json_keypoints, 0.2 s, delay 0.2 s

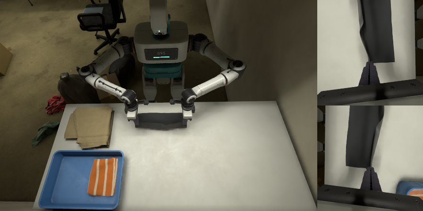R 502 -165 894, 16 0 -99, 99 0 16, 2. L 500 143 893, 16 0 -99, -99 0 -16, 2. Base. Camera 908 34 1869, -48 -5 -88, -1 100 -5
{"right": {"points": [482.9, -165.9, 1012.5, 491.0, -165.4, 892.2, 513.2, -165.5, 895.8]}, "left": {"points": [481.4, 143.0, 1011.0, 489.2, 142.7, 890.8, 511.3, 142.7, 894.3]}, "base": [0.0, 0.0, 0.000]}

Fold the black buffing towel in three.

{"right": {"points": [451.6, -166.4, 1009.6, 470.6, -165.8, 890.6, 491.1, -165.8, 895.8]}, "left": {"points": [450.6, 143.5, 1009.4, 469.7, 143.1, 890.5, 489.1, 143.1, 895.3]}, "base": [0.2, 0.0, 0.000]}
